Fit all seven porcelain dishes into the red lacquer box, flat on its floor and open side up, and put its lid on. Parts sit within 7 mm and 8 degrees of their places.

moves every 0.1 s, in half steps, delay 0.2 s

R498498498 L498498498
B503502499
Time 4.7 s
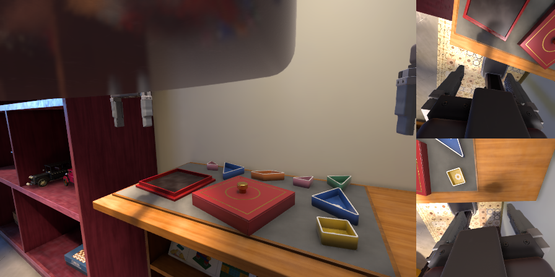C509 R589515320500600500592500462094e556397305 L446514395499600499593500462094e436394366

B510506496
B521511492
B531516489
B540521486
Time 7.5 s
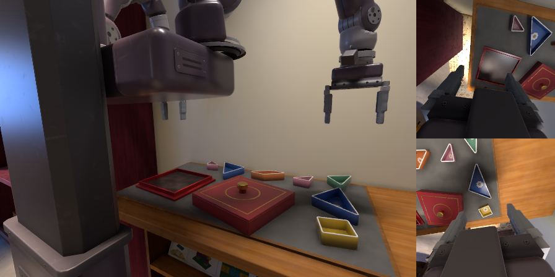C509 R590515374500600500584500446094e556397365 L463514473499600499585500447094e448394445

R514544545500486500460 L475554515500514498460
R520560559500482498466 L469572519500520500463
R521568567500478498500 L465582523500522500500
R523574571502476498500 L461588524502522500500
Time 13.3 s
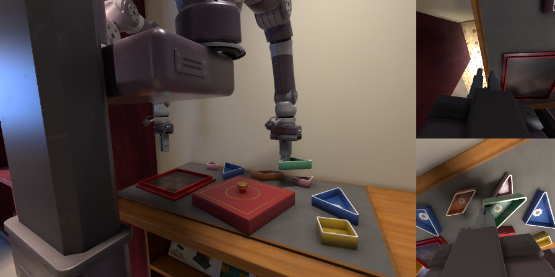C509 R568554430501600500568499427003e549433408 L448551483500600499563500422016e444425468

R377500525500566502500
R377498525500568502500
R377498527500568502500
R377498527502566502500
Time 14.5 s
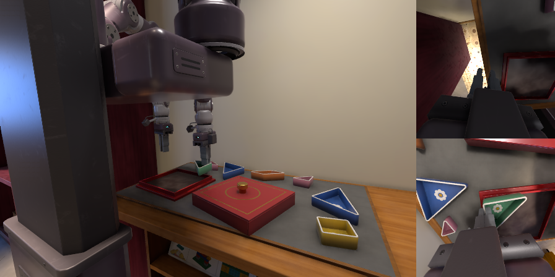C509 R497560447501600499442500419003e498437423 L447551483500600499563499422016e444425468

R500504498
hold
hold
hold
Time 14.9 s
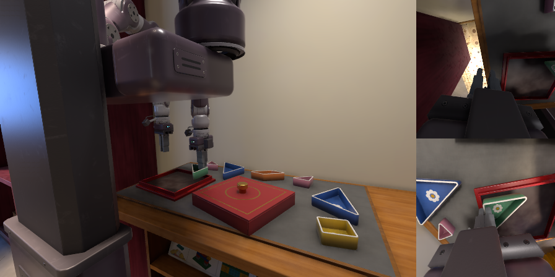C509 R494563447500600500438500421003e496440423 L448551483500600499563500422016e444425468

hold
R500498496
R502498496
hold
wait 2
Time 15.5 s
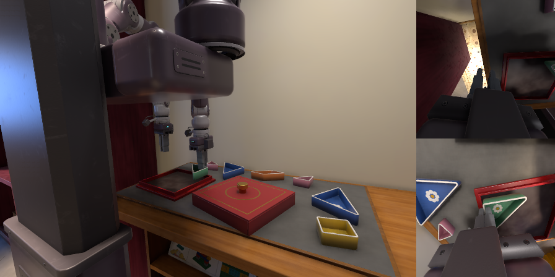C509 R494563447500600500438500421003e496440423 L448551483500600499563499422016e444425468

R504500498
R508504498498502500500
R506510498
R502514498
R500514496
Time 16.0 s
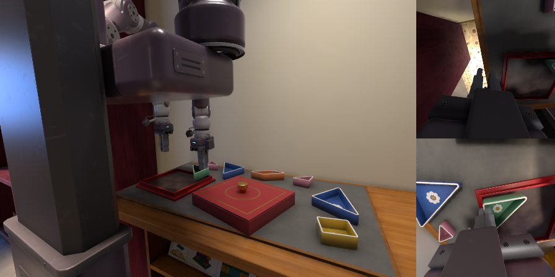C509 R495564447500600499438499422003e497441424 L447551483500600499563499422016e444425468

R500514496
R500510498
R500506498
hold
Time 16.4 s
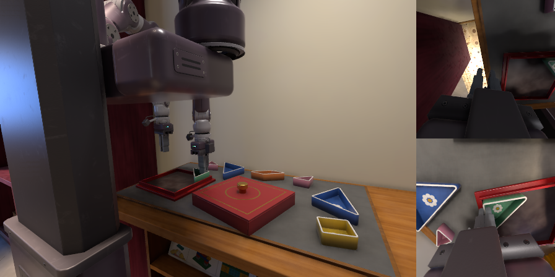C509 R496568447500600499437499422003e497444424 L447551483500600499563499422016e444425468

hold
R500500496502500500513
R500498496 L500496498
R500486498500500500500 L500488498
R502470498 L502482496
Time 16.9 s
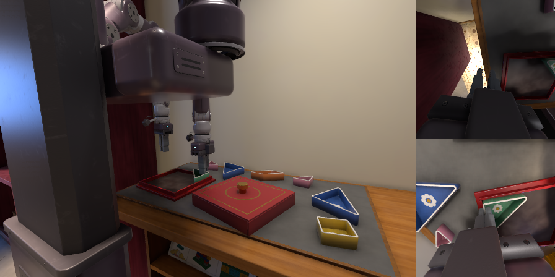C509 R496569447500600499437500422011e497445424 L448551483500600499563500422016e444425468

R506462492 L508484494
R517460485500502500500 L520488491
R535468469500506500500 L545492484
R556480452500508500500 L571496477
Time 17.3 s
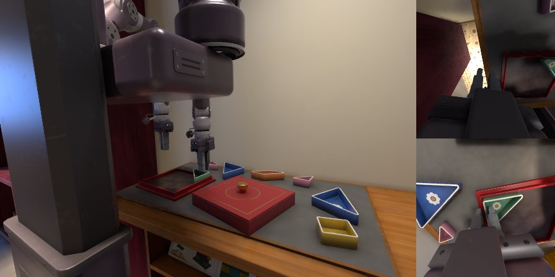C509 R496564447500600499438500422016e497440424 L448549483500600499563500422016e444423467

R575492437500510500500 L593498468
R585498429500514500500 L608498462
R589498426500514500500 L612498463500500498500
R589498424500514500500 L614498463
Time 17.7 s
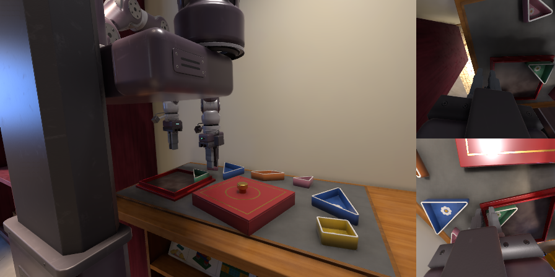C509 R507559438500600500433500425016e506434421 L462548479499600499563500422016e455423463

R589500426500514500500 L614498463
R589500426498514500500 L614498461
R591498426498514498500 L614496463
R591498426500514498500 L614498461
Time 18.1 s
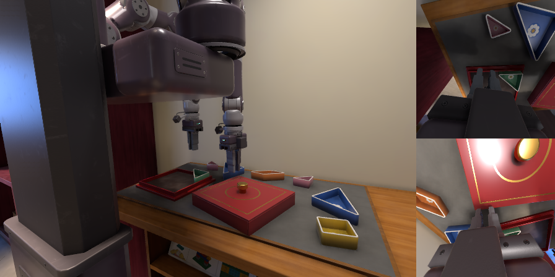C509 R525559422500600500426500433016e523432417 L485548471499600500563500422016e471425454

R589500424500514498500 L614502461
R587500424500514498500 L612508465
R589500426498514498500 L601520468
R589500428498514498500 L585530472
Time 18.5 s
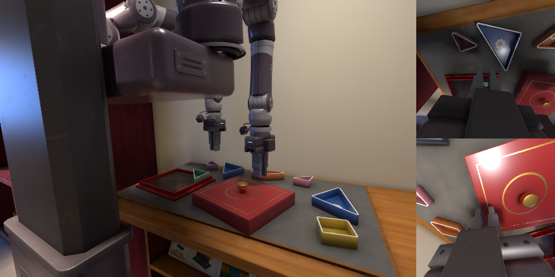C509 R545559406500600500419500441016e543432405 L509548463499600500563501422016e483429444

R587500428498514498500 L559536480
R585498427500514498500 L535536487
R575500433500512498500 L516538495
R564504443500510500500 L504536498
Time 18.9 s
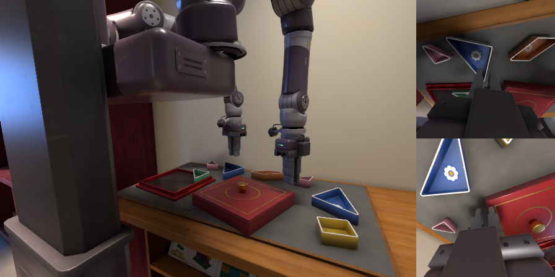C509 R564559390500600500414500450016e560432389 L527554458499600500563501422016e492441437

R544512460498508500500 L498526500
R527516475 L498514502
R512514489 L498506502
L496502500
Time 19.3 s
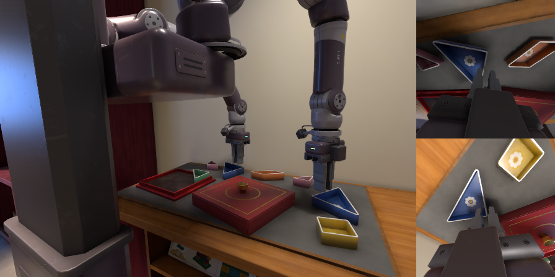C509 R578560378499600500410499456016e569434375 L530562457499600500563500422016e493449437

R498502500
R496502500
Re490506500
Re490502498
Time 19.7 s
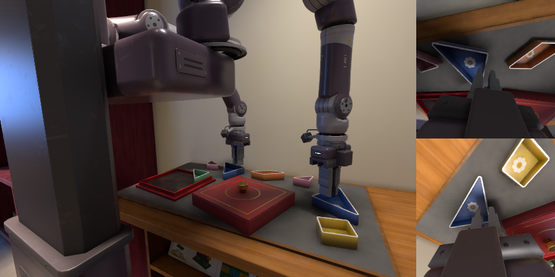C509 R580563377500600500410500457016e571436374 L530563457500600500563500422016e493449437

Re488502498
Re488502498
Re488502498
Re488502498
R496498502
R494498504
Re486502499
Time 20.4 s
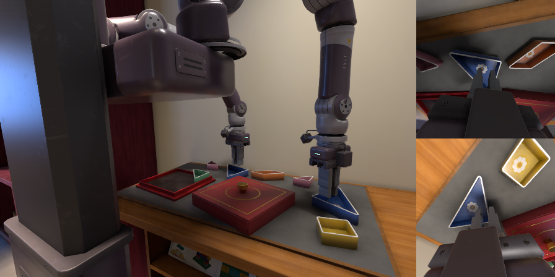C509 R580563377500600500410500457016e571436375 L530563457500600500563500422016e493449437

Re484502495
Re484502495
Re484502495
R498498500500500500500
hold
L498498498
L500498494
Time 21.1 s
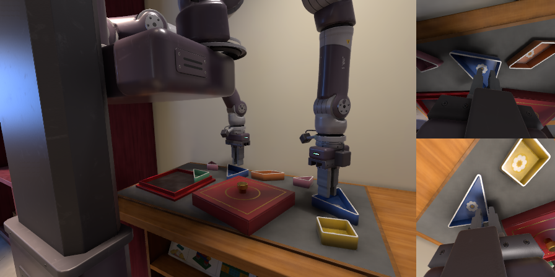C509 R579563378500600500410500457016e572436375 L530563457500600500563500422016e493449437

L503498484
L507498468
L510498458
L507500466
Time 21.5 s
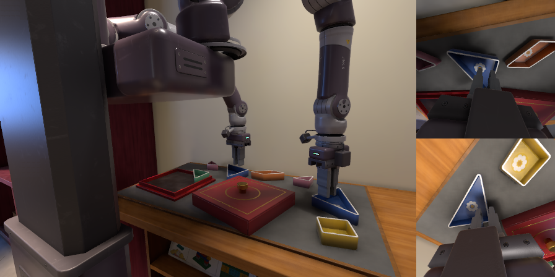C509 R579563378500600500410500457016e572436375 L530563455500600500563500422016e493449436

L505502480
L502510492
L498520498
L496530500
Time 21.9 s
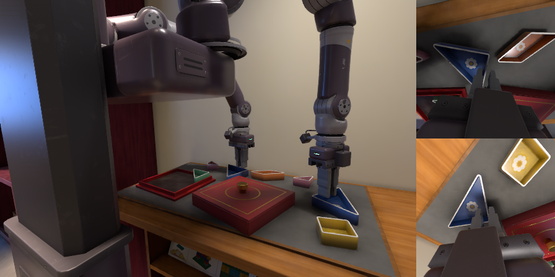C509 R579563377500600500410500457016e572436375 L532563449500600500563500422016e495449432

L498532500
L498530498
L498522498
L498514500
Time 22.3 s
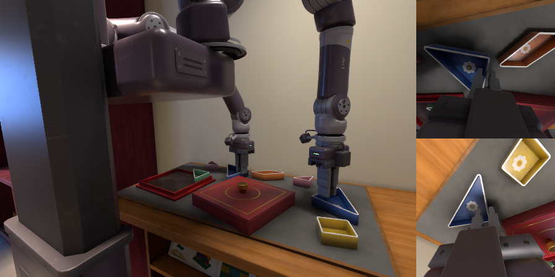C509 R579563378500600500410500457016e572436375 L532570449499600500563500422016e495455432

L498506500
hold
L498498500
L498498500500498500484
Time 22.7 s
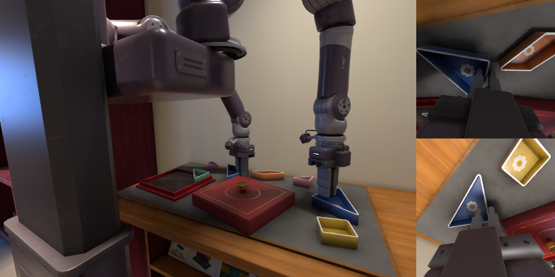C509 R579563378500600500410500457016e572436375 L533573449499600500563500422016e495459432

hold
L496498500500500500500
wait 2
L498498498
hold
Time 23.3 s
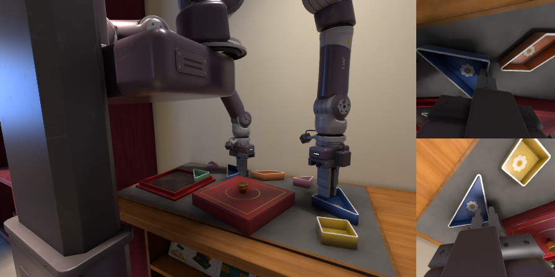C509 R579563378500600500410500457016e572436375 L532573449499600500563500423003e495459432

hold
L498484500
L498468500
L498450500
L496438498
L488438498500498500500
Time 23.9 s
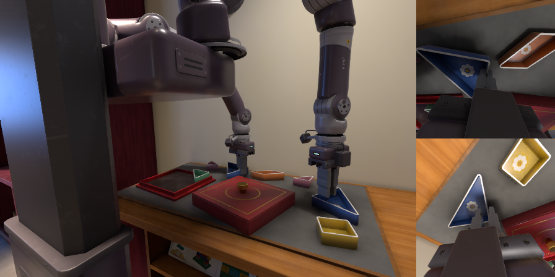C509 R579563378500600500410500457016e572436375 L533569449500600500563500423003e495456432

L478448493500492500500
L457464486500482502500
L435478481500472502500
L413488474500462502500
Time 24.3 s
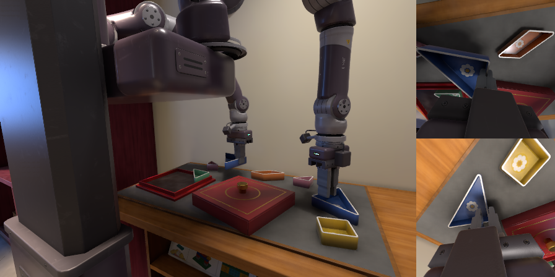C509 R579563378500600500410500457016e572436375 L530558448500600500567500425003e494443432

L399494470500456502500
L393498468500454500500
L393498466500454500500
L395498466500456502500
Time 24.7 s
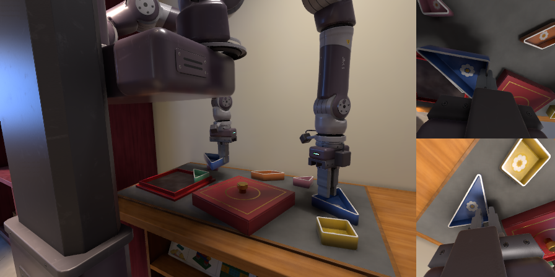C509 R579563378500600500410500457016e572436375 L511556442500600500585500448003e491433432

L395500468500456502500
L393500468500454502500
L393500468498454502500
L403502470500458502500
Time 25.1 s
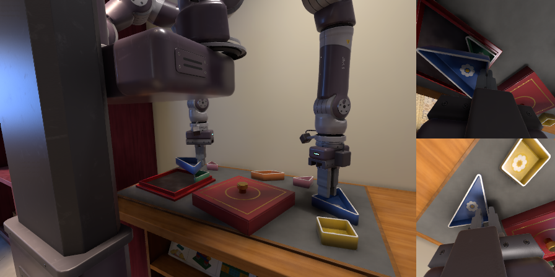C509 R579563378500600500410500457016e572436375 L489556435500600500598500479003e485429432

L419506475500466502500
Re498500500 L441514482500476502500e501526518
L462520488500484502500
L482518495
